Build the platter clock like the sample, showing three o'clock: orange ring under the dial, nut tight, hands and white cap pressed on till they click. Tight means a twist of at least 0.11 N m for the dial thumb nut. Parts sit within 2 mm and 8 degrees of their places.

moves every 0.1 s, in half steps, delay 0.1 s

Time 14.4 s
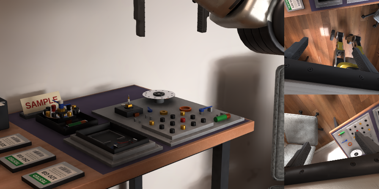C516 R569529511500600500406500465110e639491513 L511535462500600500594500535110e483481395

hold
B502500504
B506500513
B512500527
B518501540
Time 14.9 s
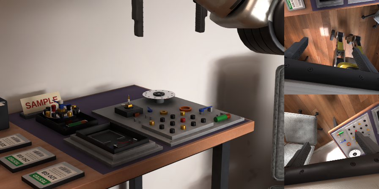C516 R565529512499600500408500462110e635491517 L509535460500600500592500538110e483481393

L497500500 B524501551
R497500500 B528501560
R497500500 B531502568
B533503573
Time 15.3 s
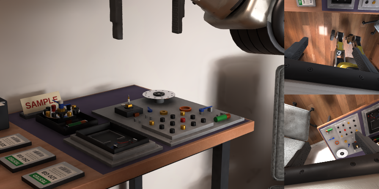C516 R546529515500600500414500448110e619491528 L499535455500600500586500552110e483482386

L499502499 B534503575
B534502575
R500500500 B532502572
B530502567
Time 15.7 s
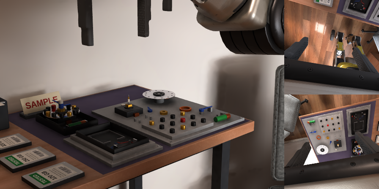C516 R515529512500600500430500429110e578491544 L484535443500600500570500571110e487482370

B526502559
B522501549
R503500500 B517500537
B511500524
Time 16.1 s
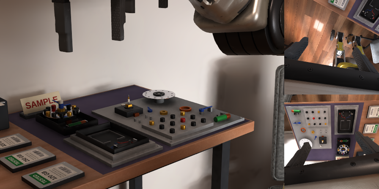C516 R498529507500600500441500419110e558491548 L478535434500600500559500581110e490482364

L501498501 B505500511
R503500500 L501498501
hold
hold
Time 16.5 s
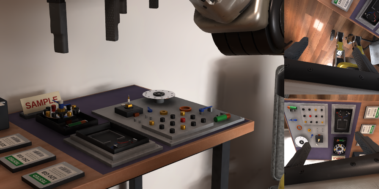C516 R496529506500600500443500418110e552491549 L477535433500600500557500582110e492481362

hold
R496514517500502500460
R493528538500506500460
R489544557500508500467
